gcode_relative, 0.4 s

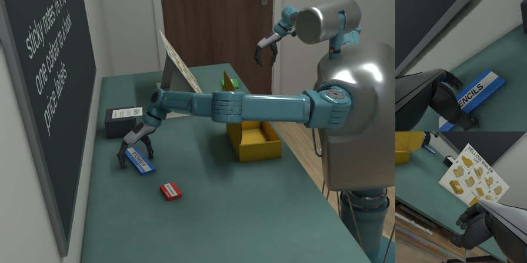R 458 -349 956, 0 0 -100, 94 35 0, 25, tips 15 27 125, 21 66 125, 4 67 125. L 730 354 834, 2 1 -100, -65 -76 -2, 82, tips 15 2 124, 21 -95 125, 4 -95 126. Base. Camera 25 1450 1582, 35 -82 -46, -93 -37 -6

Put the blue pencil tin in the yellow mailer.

T1 G91 G1 X0.0 Y0.0 Z0.0 A0.0 B0.0 C0.0 S24.8
T2 G91 G1 X0.0 Y0.0 Z0.0 A0.0 B0.0 C0.0 S70.0
T2 M100 (thumb) 0.3 -5.9 -0.2
T2 M100 (index) 0.0 7.2 0.0
T2 M100 (middle) 0.0 5.1 0.0
